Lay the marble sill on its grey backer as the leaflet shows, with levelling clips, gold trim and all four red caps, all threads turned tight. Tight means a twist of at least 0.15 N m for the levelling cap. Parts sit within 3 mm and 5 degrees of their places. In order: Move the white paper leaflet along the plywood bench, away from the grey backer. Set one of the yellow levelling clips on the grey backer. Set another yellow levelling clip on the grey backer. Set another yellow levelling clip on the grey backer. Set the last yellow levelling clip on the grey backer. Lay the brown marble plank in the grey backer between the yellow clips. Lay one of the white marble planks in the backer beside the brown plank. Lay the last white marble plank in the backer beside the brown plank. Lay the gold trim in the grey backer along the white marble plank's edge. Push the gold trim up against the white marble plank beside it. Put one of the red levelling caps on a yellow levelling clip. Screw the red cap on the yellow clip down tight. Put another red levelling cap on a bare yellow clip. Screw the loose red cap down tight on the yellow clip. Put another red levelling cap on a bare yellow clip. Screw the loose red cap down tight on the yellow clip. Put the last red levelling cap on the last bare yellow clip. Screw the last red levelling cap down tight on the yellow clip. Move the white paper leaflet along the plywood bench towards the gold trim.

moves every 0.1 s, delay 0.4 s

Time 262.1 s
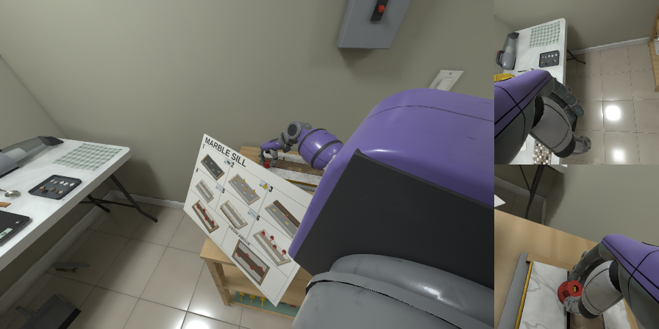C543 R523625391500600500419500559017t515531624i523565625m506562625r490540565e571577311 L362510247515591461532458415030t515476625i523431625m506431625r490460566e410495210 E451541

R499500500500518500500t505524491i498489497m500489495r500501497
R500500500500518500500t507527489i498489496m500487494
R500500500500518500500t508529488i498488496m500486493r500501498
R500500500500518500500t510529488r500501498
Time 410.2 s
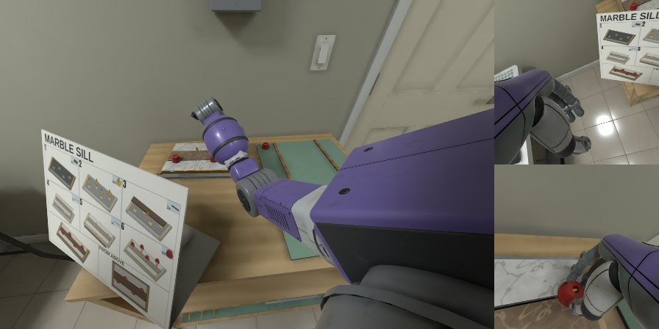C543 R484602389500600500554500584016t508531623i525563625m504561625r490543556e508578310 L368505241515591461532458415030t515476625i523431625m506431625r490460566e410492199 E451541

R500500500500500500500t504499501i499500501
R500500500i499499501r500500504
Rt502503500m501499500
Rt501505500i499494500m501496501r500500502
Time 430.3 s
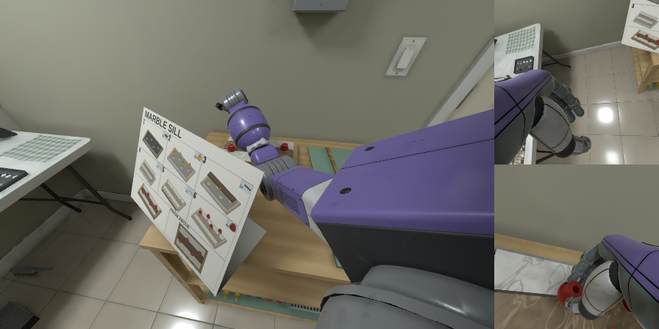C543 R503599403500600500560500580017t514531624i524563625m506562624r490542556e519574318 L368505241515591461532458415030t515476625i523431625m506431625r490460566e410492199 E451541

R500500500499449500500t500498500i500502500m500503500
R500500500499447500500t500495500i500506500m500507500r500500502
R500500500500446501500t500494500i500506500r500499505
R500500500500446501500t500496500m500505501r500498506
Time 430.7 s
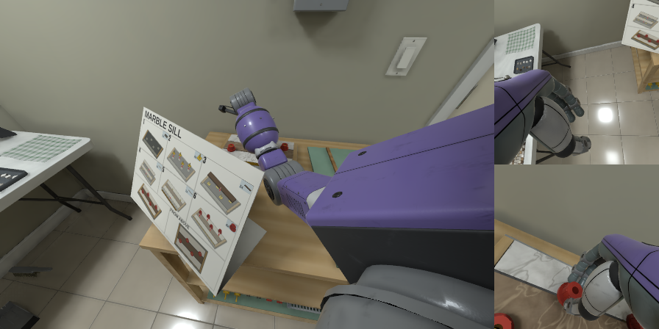C543 R503599403500600500538500593020t515528624i524564625m506563624r490542556e525577317 L368505241515591461532458415030t515476625i523431625m506431625r490460566e410492199 E451541

R501500500499446501500r500499506
R501499501499448501500i500501500r500500505
R500499501500451502500m500501500
R500499500500467502500r500500502
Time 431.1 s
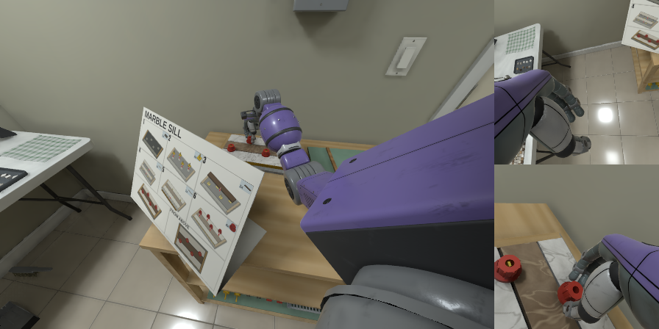C543 R503599403501600500453501588032t515523624i524570625m506570624r490541559e538578318 L368505241515591461532458415030t515476625i523431625m506431625r490460566e410492199 E451541

R500499499500485501500
hold
hold
R501501500500502500500t501501500i500499500m500499500
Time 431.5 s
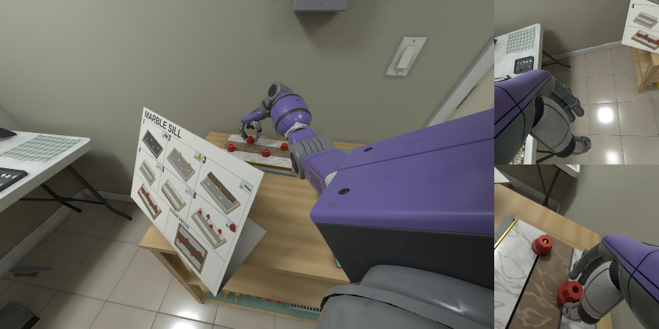C543 R503599403500600500406500535034t514522624i524572625m507571625r490541565e541565326 L368505241515591461532458415030t515476625i523431625m506431625r490460566e410492199 E451541

R501502500500503500500t501506500i500494500m500494500
R500501500500504500500t500511500i500489500m500489500
R500500500500507500500t500504500i500498500m500499500
R500500500500512500500t500499500i500499500m500499500
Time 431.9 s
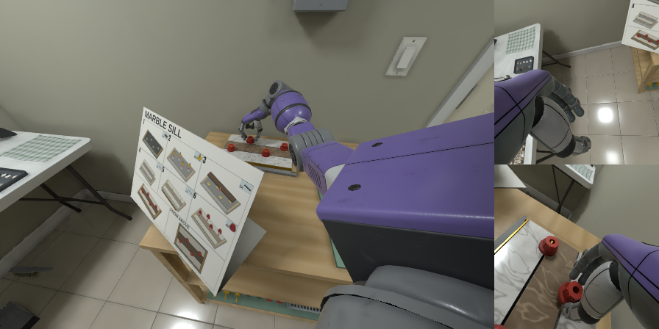C543 R503598403500600500404500528034t514522624i524572625m507572625r490540566e539560328 L368505241515591461532458415030t515476625i523431625m506431625r490460566e410492199 E451541

R500501500500518500500t500501499i499498499m500498499e502520490
R500501501500532499500t501508498i499494499m500494499r500500499
R499502500500544499500t501513497i499492498m499492498r500500497
R499501500500548500500t501513497i499493498
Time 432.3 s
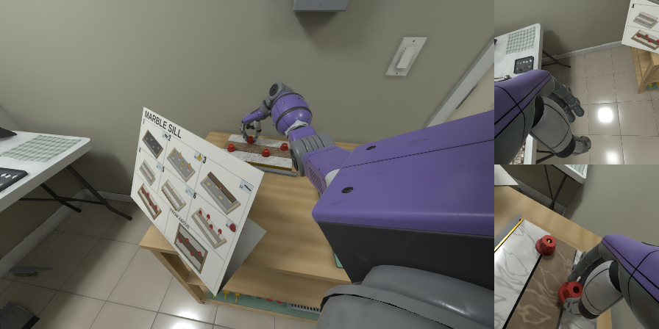C543 R503599403500600500407500537022t515529624i524565625m507566625r490540566e541563327 L368505241515591461532458415030t515476625i523431625m506431625r490460566e410492199 E451541

R500501500500547500500i499493498r500500497
R500501500500545500500i499492498r500500497e479514490
R499501500500544500500
R499501500500545500500t502513496r500500497
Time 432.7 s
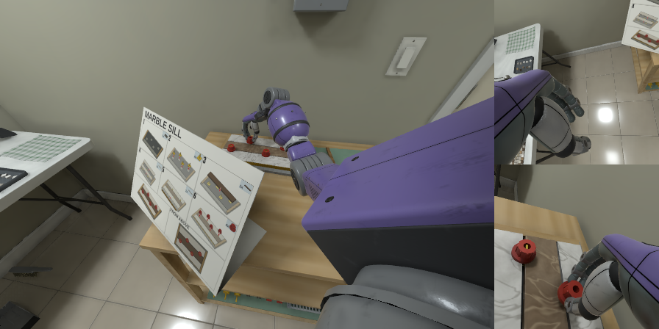C543 R503599403501600500437501578017t514530624i524563625m506562625r490540564e542574321 L368505241515591461532458415030t515476625i523431625m506431625r490460566e410492199 E451541

R500501500500545499500
R500501501500546499500t503513496r500501497
R499501501500542499500
R500500500500526499500
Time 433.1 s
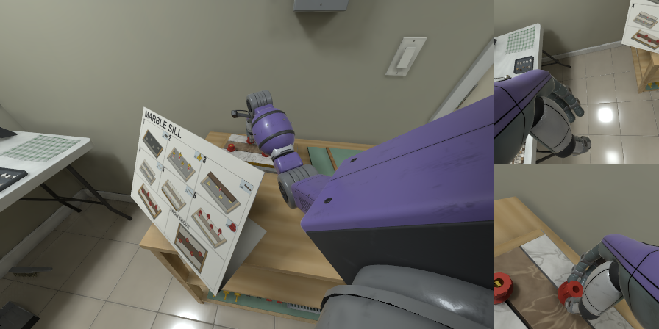C543 R503599403500600500491500600016t514531624i524563625m506561625r490540561e534580316 L368505241515591461532458415030t515476625i523431625m506431625r490460566e410492199 E451541

R500500501500509499500r500501499
hold
hold
R500499501500498500500t503510498i499495499m500497499r500501499
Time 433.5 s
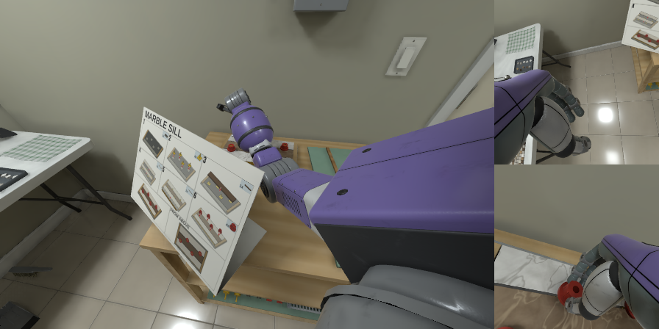C543 R503599403500600500557500582016t514530624i524562625m506561625r490541557e521576317 L368505241515591461532458415030t515476625i523431625m506431625r490460566e410492199 E451541

R500498500499494501500t501503500i500498500m500499500r499500500
R500498501499481501500t500499500i500501500m500501500r500499500
R500499501500468500500t500499500m500501500r500499501
R501499500500457500500t499498500i500502500m500502500
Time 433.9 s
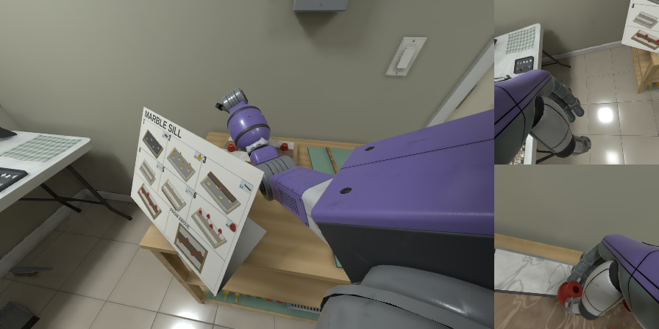C543 R503599403501600500560499580016t514530624i524562625m506561625r490542556e519574318 L368505241515591461532458415030t515476625i523431625m506431625r490460566e410492199 E451541

R500500500499448500500i500502500m500503500
R500500500500445501500t500494500i500507500m500507500r500500501
R500500500500445501500t500494500i500507500m500508500r500499505
R501500500500446501500t501496500r500499505
